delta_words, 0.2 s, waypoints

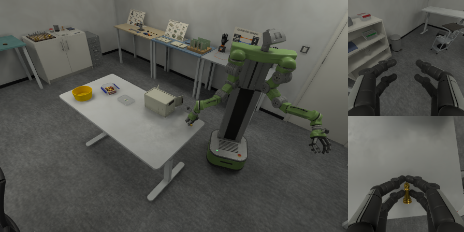R 211 1158 1294, -24 95 19, 71 4 70, 0, tips 18 -8 146, 18 5 146, -18 13 147, -18 -10 147. L 1085 968 852, -1 53 -85, -100 1 2, 40, tips 18 28 147, 18 -28 147, -18 -28 147, -18 28 147. Base. Camera 1202, 4 64 77, 100 -6 0

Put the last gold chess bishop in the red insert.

R left 3 up 17 near 14 tipnear 8 cw 15 tipleft 3t500502499i500497498m500494498r500506498 L right 0 close 1t500500500i500500500m500500500r500500500 B500500500
